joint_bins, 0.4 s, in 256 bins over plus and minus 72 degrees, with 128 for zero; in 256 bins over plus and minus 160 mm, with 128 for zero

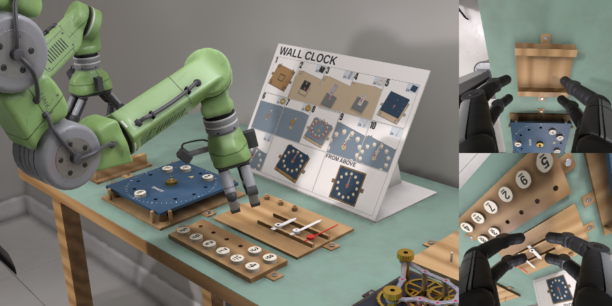R joints -5 -17 27 95 134 119 86, 440 -194 58, 16 -9 -98, 53 85 1, 29, tips 18 -22 130, 18 22 131, -18 22 130, -18 -22 131. L joints 17 4 4 107 115 153 -82, 426 305 94, 0 0 -100, 100 0 0, 80, tips 18 48 147, 18 -48 147, -18 -48 146, -18 48 146. Torso joints 820. Base. Camera -297 -1075 588, 59 73 -35, 76 -64 -6

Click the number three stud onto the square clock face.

152 122 125 131 138 118 110 58 128 128 128 128 128 128 128 128 128 128 128 128 128 128 128 128 128 128 128 162 128 128 128 128 128 128 128 128 128 128 128 128 128 128 128 128
